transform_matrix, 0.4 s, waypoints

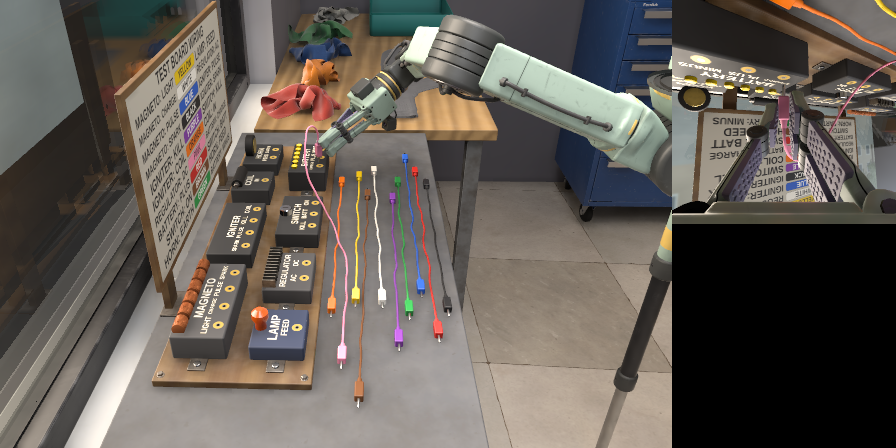R 770 -253 105, 72 42 -55, -50 87 1, 11. Base. Camera 697 854 594, 5 -85 -52, -100 -4 -2
matrix: -0.477 -0.501 0.722 0.770 -0.268 0.865 0.424 -0.253 -0.837 0.009 -0.547 0.105; gripper: 0.011
base: 0.000 0.000 0.000

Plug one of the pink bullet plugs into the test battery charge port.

matrix: -0.479 -0.502 0.721 0.769 -0.272 0.865 0.421 -0.253 -0.835 0.005 -0.551 0.096; gripper: 0.000
